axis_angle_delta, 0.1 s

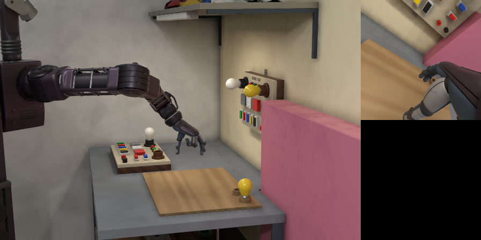R 470 -398 129, 0 0 -100, 62 -78 0, 71, tips 12 -2 105, 20 81 105, 6 81 105, -8 34 56, -18 33 50. Base. Camera -818 -1567 564, 72 67 -18, 68 -73 -2

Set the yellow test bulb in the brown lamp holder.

position: -0.5 -5.6 0.0; rotation: -0.11 -0.05 -0.99 3.0; thumb: 0.0 0.0 0.0; index: 0.0 0.0 0.0; middle: 0.0 0.0 0.0; ring: 0.0 0.0 0.0; little: 0.0 0.0 0.0
